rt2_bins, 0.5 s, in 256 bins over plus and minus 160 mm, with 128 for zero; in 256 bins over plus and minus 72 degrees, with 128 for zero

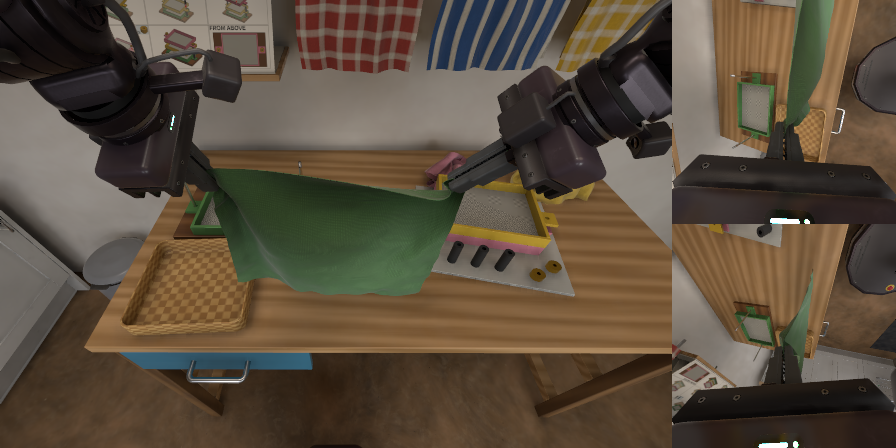R 415 -153 372, 29 50 -81, -94 0 -34, 2. L 416 155 372, 42 -9 -90, -91 0 -42, 2. Base. Head 0 47. Camera 134 -1 597, 68 0 -73, 0 -100 0

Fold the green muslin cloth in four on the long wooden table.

0 123 126 119 126 128 127 255 123 127 119 128 130 128 255 128 128 128 128 128
